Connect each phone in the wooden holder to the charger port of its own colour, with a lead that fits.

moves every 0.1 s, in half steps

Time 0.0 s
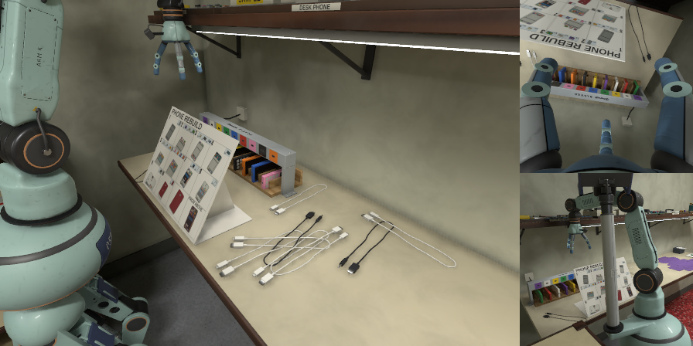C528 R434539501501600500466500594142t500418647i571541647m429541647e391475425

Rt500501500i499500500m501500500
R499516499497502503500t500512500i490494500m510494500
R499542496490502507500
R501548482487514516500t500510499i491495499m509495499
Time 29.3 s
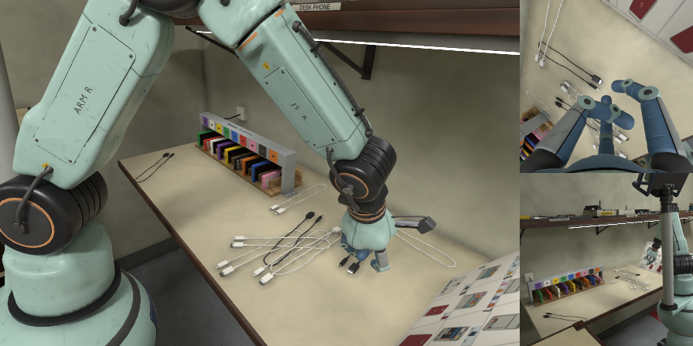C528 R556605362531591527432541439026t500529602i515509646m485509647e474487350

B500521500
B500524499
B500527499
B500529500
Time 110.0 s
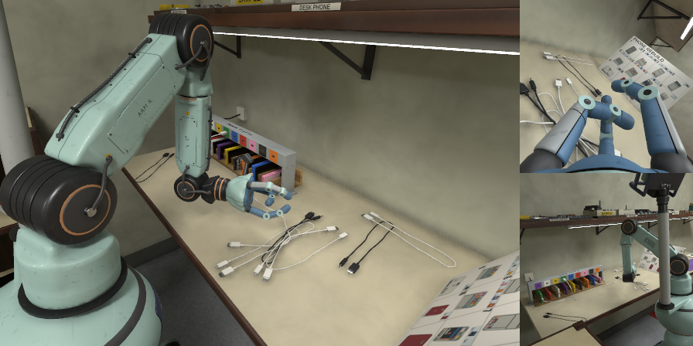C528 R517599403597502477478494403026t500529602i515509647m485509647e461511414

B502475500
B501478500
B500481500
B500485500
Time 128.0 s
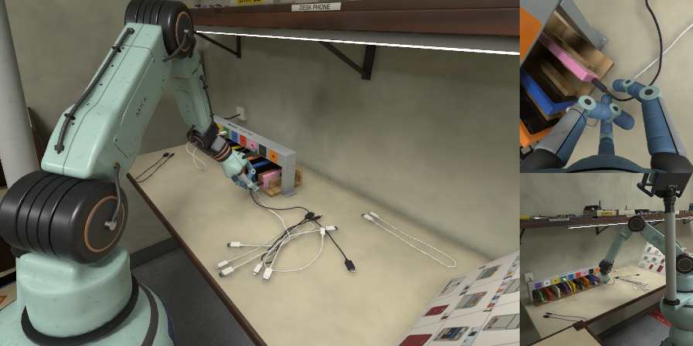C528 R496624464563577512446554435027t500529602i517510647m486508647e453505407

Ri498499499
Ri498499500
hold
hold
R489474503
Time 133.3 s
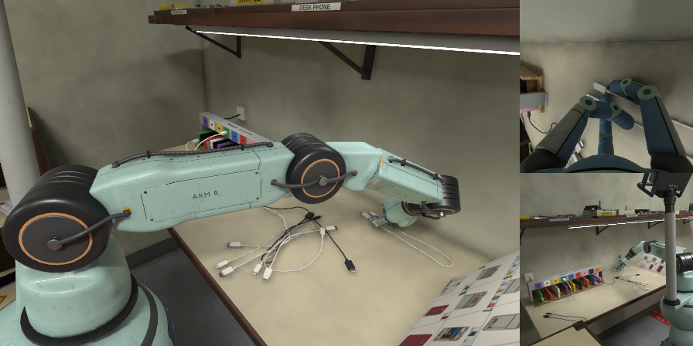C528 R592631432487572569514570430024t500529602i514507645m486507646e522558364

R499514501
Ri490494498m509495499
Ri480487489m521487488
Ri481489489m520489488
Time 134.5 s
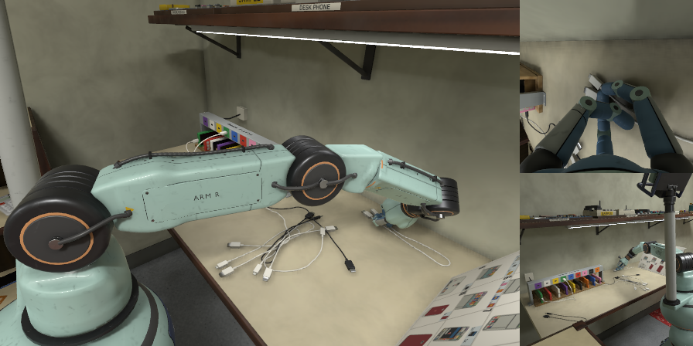C528 R591633432486572568514570430012t500529602i506497642m494497641e522559364

hold
hold
R490478493497504503500
R477456486497508506500
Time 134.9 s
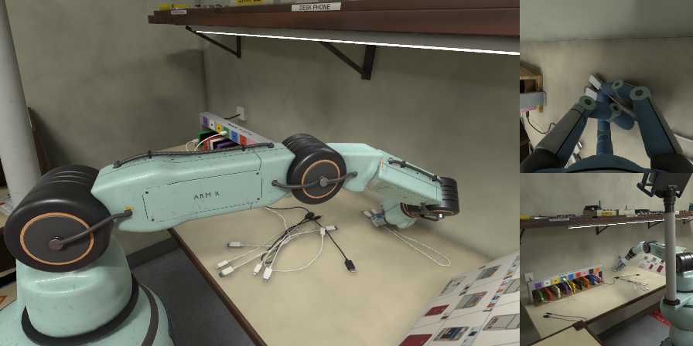C528 R591632431487572568513569429012t500529602i506497642m494497641e521555364

R464446485494514506500
R452454486492522503500
R436456491489524497500
R419456494486524495500
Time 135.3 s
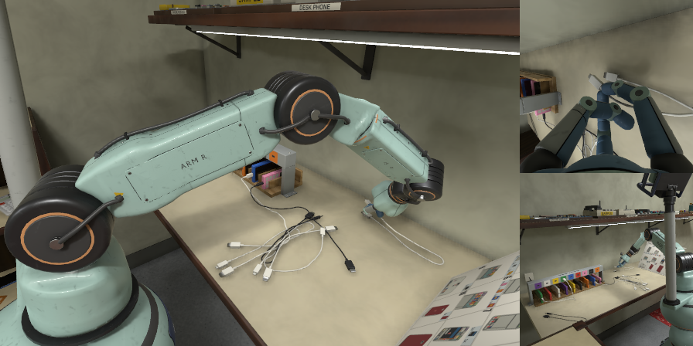C528 R581621429496575566502566425012t500529602i506497642m494497641e514527365

R401458501483522489500
R386462508480520483500
R377466514479514479500
R376470518477508478500
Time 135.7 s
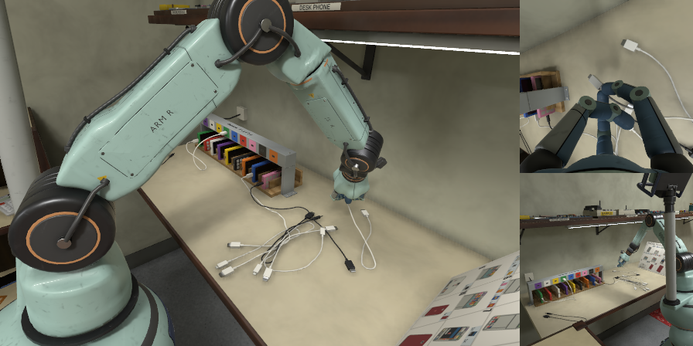C528 R559612430515582555498556417012t500529602i506497642m494497641e493500368

R376476527477502475500
R376480533477498472500
R375484537478494471500
R377488540480490469500
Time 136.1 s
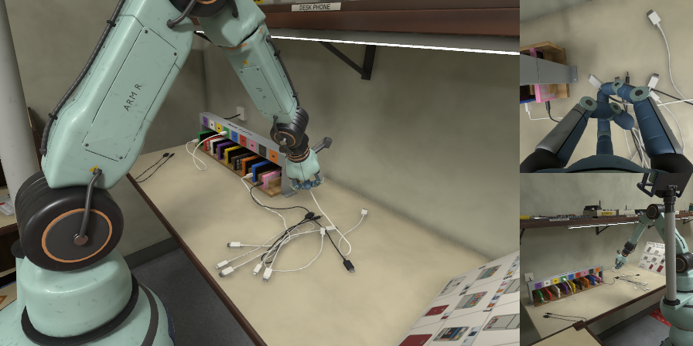C528 R536607435530585543507543410012t500529602i506497642m495497641e472487372

R379492541480488466500
R379496544480486466500
R382498547480484466500
R386502551480482463500
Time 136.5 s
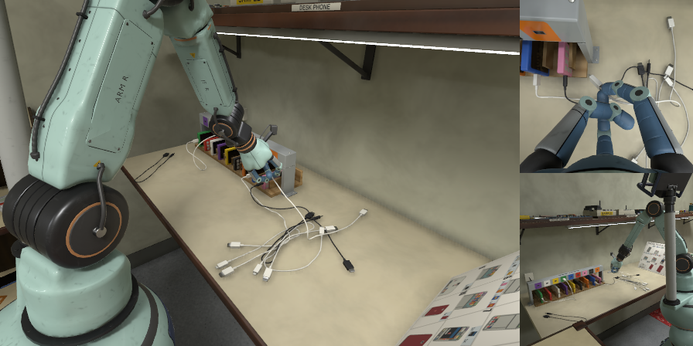C528 R507605446550580534527523406012t500529602i506497642m495497641e458484378

R388506555481482459500
R388508561481484454500
R389512565481488448500
R395520568484494445500
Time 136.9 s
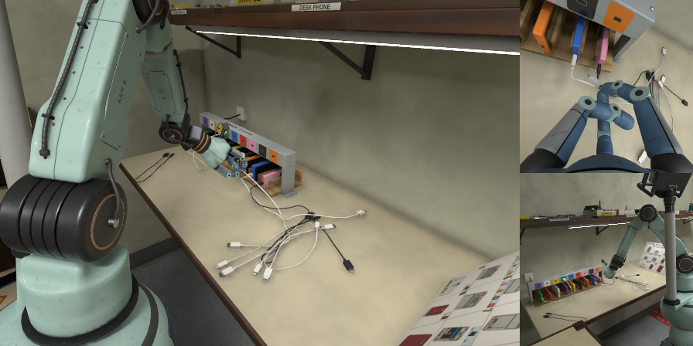C528 R483606458571563530541497409012t500529602i506497642m495497641e443492395

R407526569488502441500
R420532570492510439500
R441538566499522441500
R464542557506530448500m513498492
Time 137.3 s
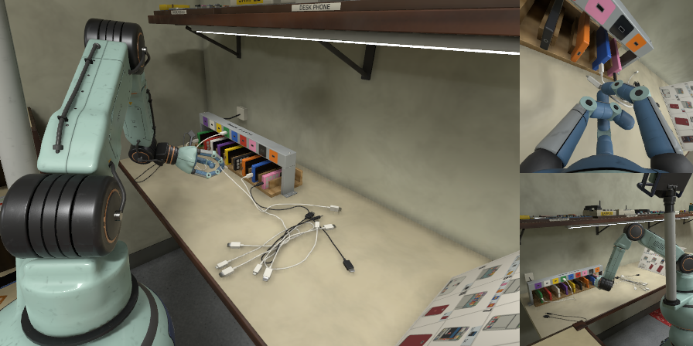C528 R466611473594529520527476407012t500529602i506497642m495497641e424519418

R488542547514536457500
R505538538518538467500
R516530530519534474500
R523522522520528483500
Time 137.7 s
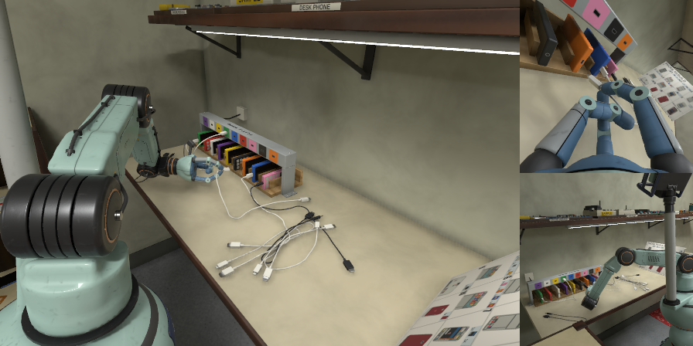C528 R465618481600503494495483402012t500529602i506497642m495497641e419552429

R528516517518518493500
R527514515513510498500
R520508511508504500500
R509504506
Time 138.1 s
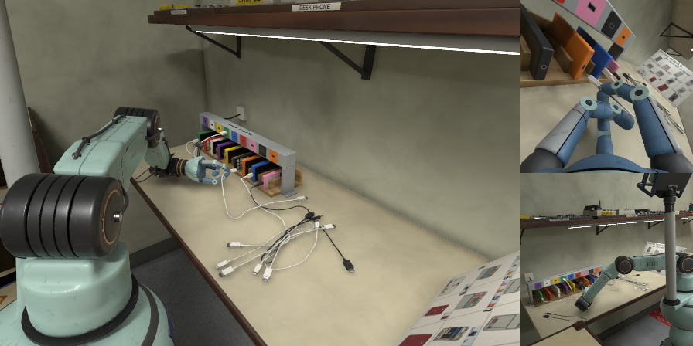C528 R470621483599501484484494401012t500529602i506497642m495497641e422563430

hold
hold
hold
hold
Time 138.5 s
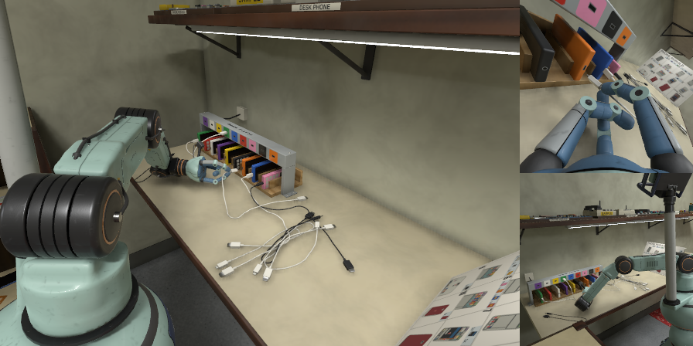C528 R471621483599501484485494401012t500529602i506497642m495497641e422563430

hold
R501498501519504513500
R501496501537508525500
R501494501543510531500
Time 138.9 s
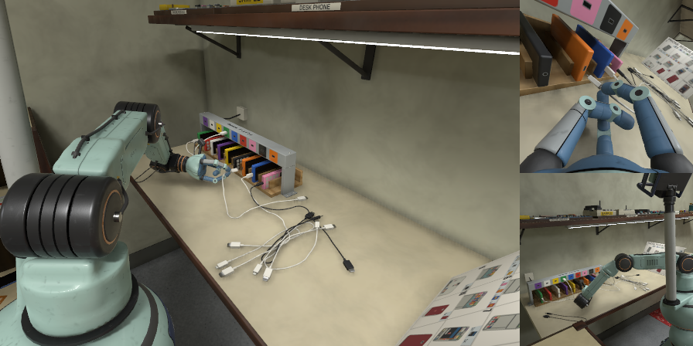C528 R471621484598512483482506402012t500529602i506497642m495497641e423557430

R500496500543508531500
R501496501544508529500
R503496500544510529500
R503496500543510531500
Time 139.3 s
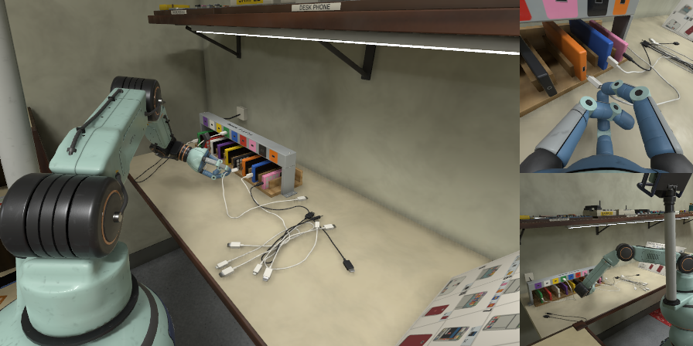C528 R471621484591538485472532410012t500529602i506497642m495497641e426542427

R501496499541508529500
R501496499538508526500
R503496500533506524500
R503498500523504517500
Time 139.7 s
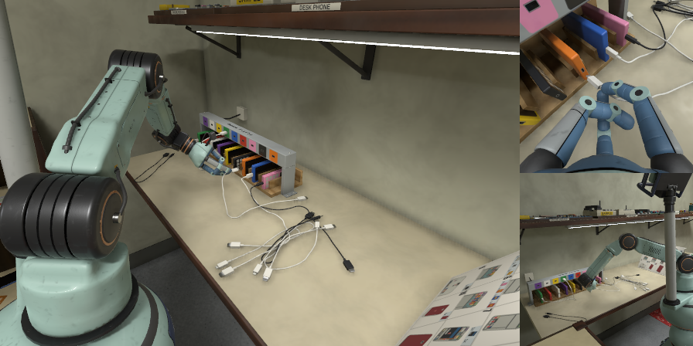C528 R471621484582558495460550423012t500529602i506497642m495497641e431528423

R501498499513504510500
R500500500506502506500
hold
hold
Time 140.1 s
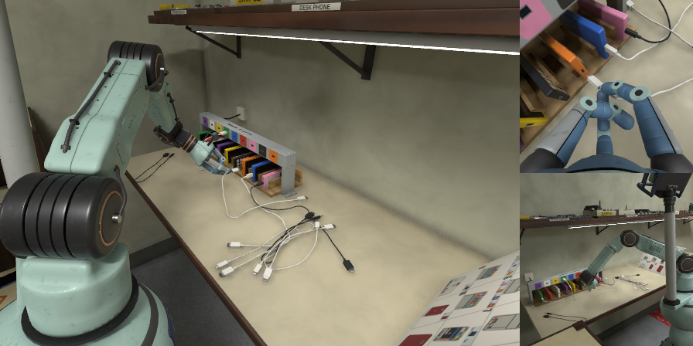C528 R471621484579562497456552427012t500529602i506497642m495497641e432524422

R504502504
R510502507501498499500
R511502508501498496500
R511502508
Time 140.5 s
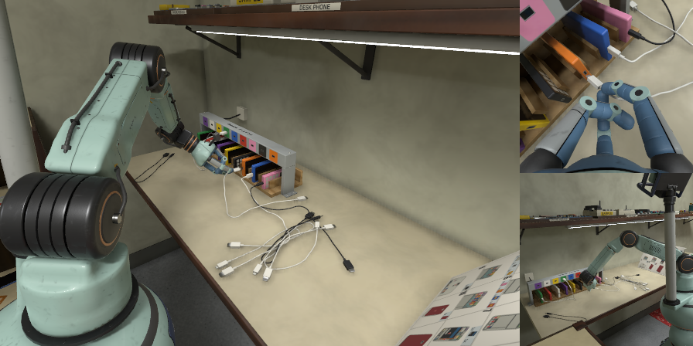C528 R473622485579561498457553427012t500529602i506497642m495497641e433525422

R509502506
R507500504
R504500504
R504500504
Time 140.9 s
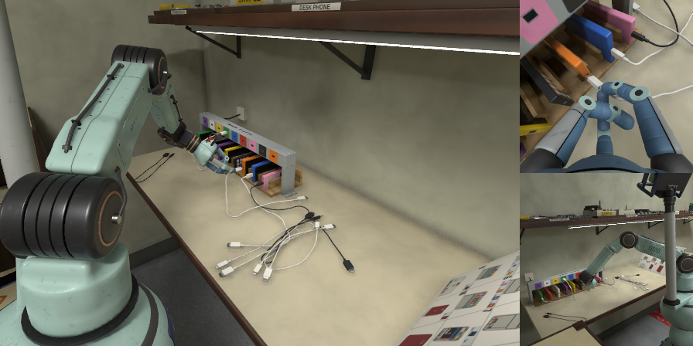C528 R474622486580560498458554427012t500529602i506497642m495497641e433527422

R504500504
R506500503
R506500503
hold
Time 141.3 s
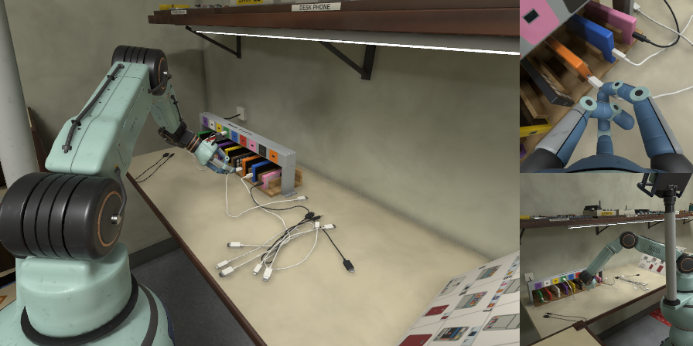C528 R475622486580560498458554427011t500529602i506498642m495497641e434527423

Rm514495490
Rm516494489
Rm517493488
Rm517492487
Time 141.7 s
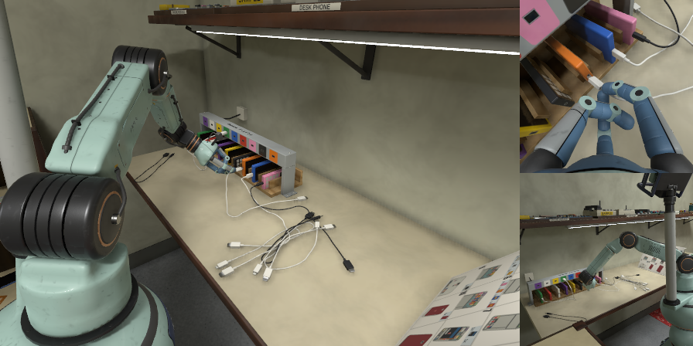C528 R475622486580560498458553427011t500529602i506497642m495497641e434527423

Rm518491486
hold
Rm518491486
hold
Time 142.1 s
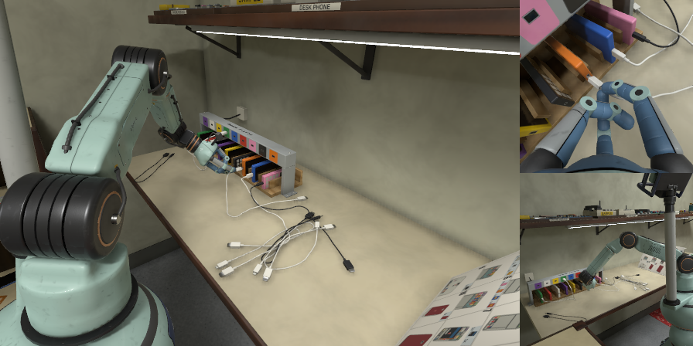C528 R475622486580560498458553427012t500529602i507496642m496496641e434527423

Rm518491485
Rm518490485
Rm519490485
hold
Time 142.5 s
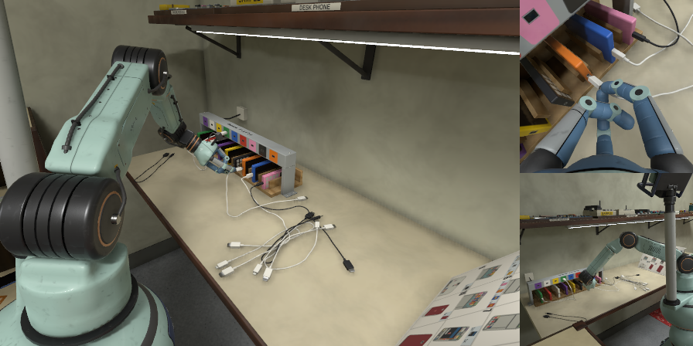C528 R475622486580560498458553427013t500529602i507496642m496495641e434527423

hold
hold
Rm518490484
Rm519490484
hold
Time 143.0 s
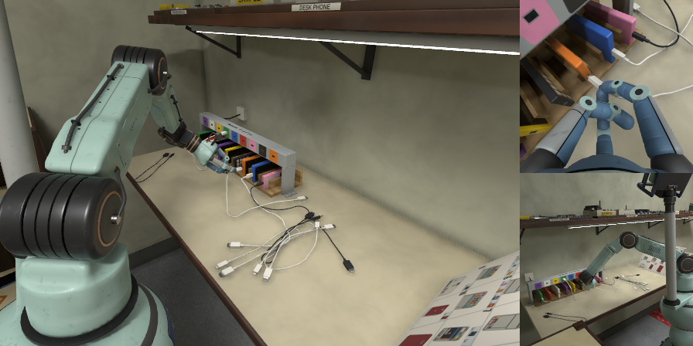C528 R475622486580560498458553427013t500529602i508495642m497495641e434527423

R506500503504500501500
R506500503514500508500
R509498503523500517500m519490484
R509496503526500519500
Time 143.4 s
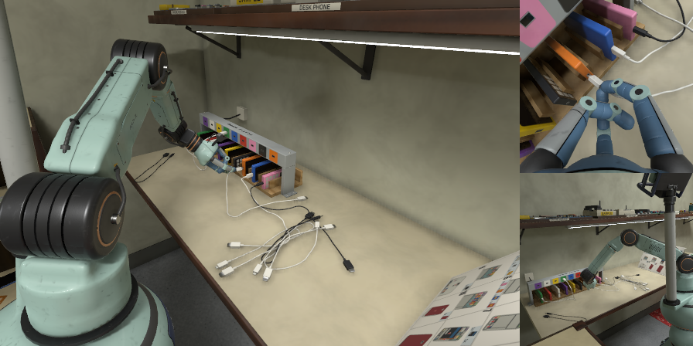C528 R475622486576565504454557432014t500529602i508495642m497495641e435522420

R509496503527500521500
R509498503527500521500
R508498500524500521500
R508500500524500521500
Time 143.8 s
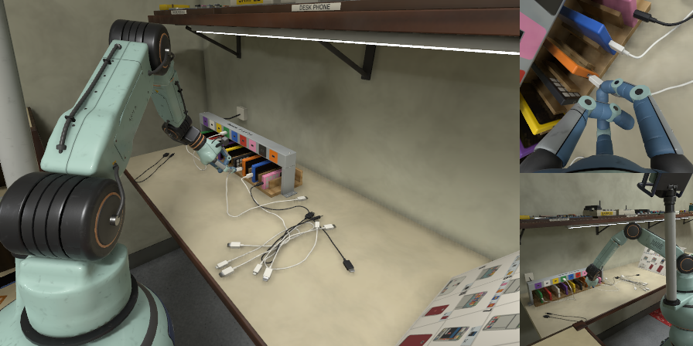C528 R475621486566573517446562443014t500529602i508495642m498493640e439513415

R507500501521500518500
R503500500514500511500
hold
R500500500501500501500
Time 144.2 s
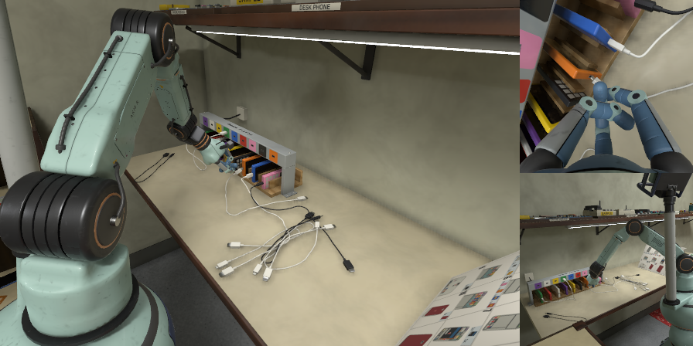C528 R476621487559576525440563450018t500529602i497498638m512485628e442509412

hold
hold
hold
R490500490501492501500
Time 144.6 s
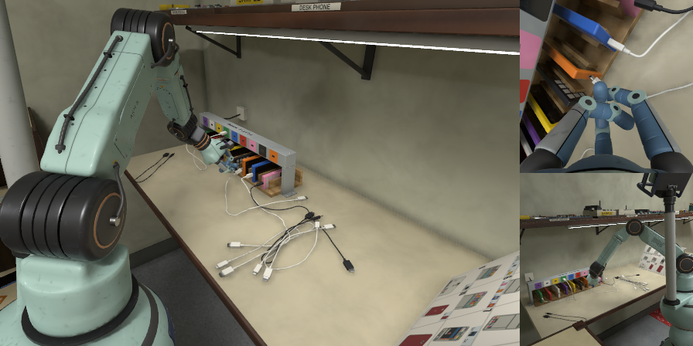C528 R476622487559577525440563450019t500529602i497498638m512484627e442509412

R480502483503484503500
R474500478503478503500
R471502475503474503500
R469506475504472504500
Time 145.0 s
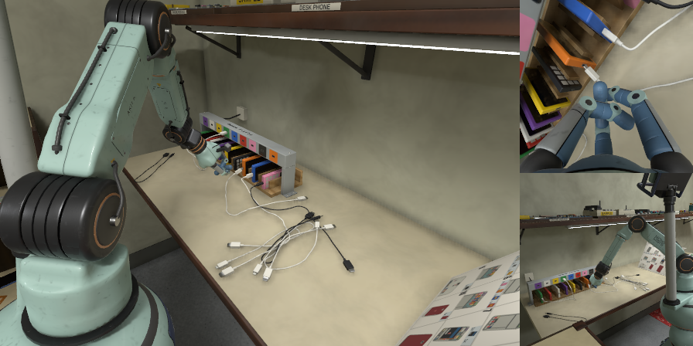C528 R471622483554577534446563444019t500529602i497498638m512484627e442504408

R466510472504470504500
R467512474504470504500
R469514475506468506500
R471516478506468506500
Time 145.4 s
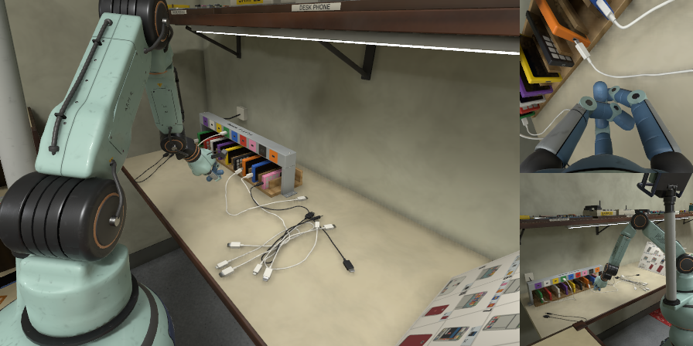C528 R464624478542577548458564435019t500529601i496498638m512484627e443500405

R477516480504468504500
R483516486504470504500
R489518492504472504500
R494518494501476504500
